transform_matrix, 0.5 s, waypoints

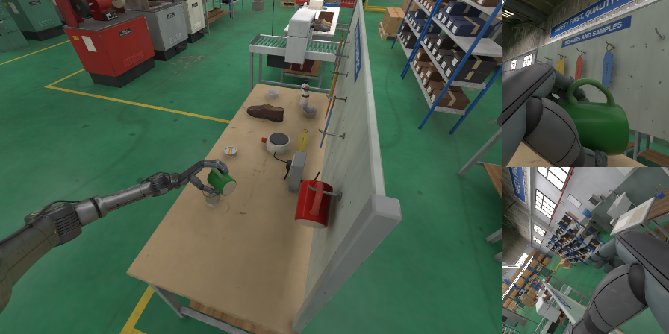R 693 86 804, 31 95 -5, 95 -32 -1, 114, tips 18 -13 147, 25 124 148, 5 125 149, -15 125 145, -33 123 122. L 576 664 207, 73 -56 -39, -64 -38 -66, 71, tips 18 -10 148, 25 -98 149, 5 -100 149, -15 -100 145, -33 -95 130. Camera 415 81 885, 32 63 -71, 89 -45 0
right matrix: 0.030 0.949 0.314 0.693 0.046 -0.315 0.948 0.086 0.998 -0.014 -0.053 0.804; gripper: 0.114; thumb: 0.018 -0.013 0.147; index: 0.025 0.124 0.148; middle: 0.005 0.125 0.149; ring: -0.015 0.125 0.145; little: -0.033 0.123 0.122
left matrix: -0.220 -0.642 0.734 0.576 -0.738 -0.382 -0.556 0.664 0.638 -0.664 -0.390 0.207; gripper: 0.071; thumb: 0.018 -0.010 0.148; index: 0.025 -0.098 0.149; middle: 0.005 -0.100 0.149; ring: -0.015 -0.100 0.145; little: -0.033 -0.095 0.130

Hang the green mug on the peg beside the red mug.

right matrix: 0.029 0.949 0.314 0.693 0.045 -0.315 0.948 0.085 0.999 -0.013 -0.052 0.804
left matrix: -0.300 -0.869 0.393 0.679 -0.789 -0.005 -0.615 0.593 0.537 -0.495 -0.684 0.375; gripper: 0.057; thumb: 0.021 -0.047 0.142; index: 0.025 -0.078 0.146; middle: 0.005 -0.089 0.148; ring: -0.014 -0.096 0.145
